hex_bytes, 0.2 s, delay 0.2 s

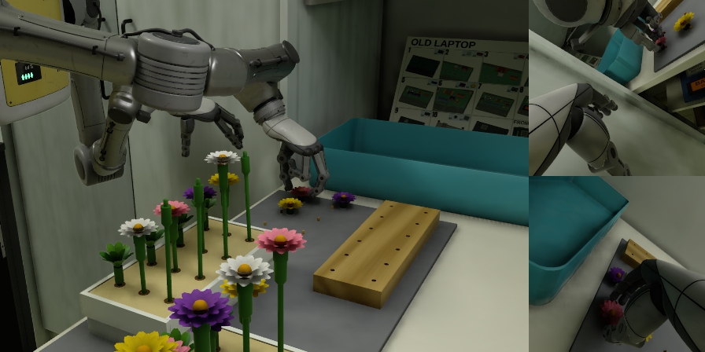R 70 420 1105, 0 100 0, 83 0 -55, 40, tips 14 22 134, 25 78 136, 6 79 136, -11 44 71. L -123 389 1271, 18 92 34, -98 21 -4, 104, tips 9 10 133, 25 -112 135, 6 -113 135, -11 -113 131. Base. Camera 459, 0 34 94, 100 1 0

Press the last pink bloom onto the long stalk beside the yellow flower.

800800800800800800C777F47C380180283B7F68007CE801800800800800800800800800800000800800800800800800800800800800800800800800800
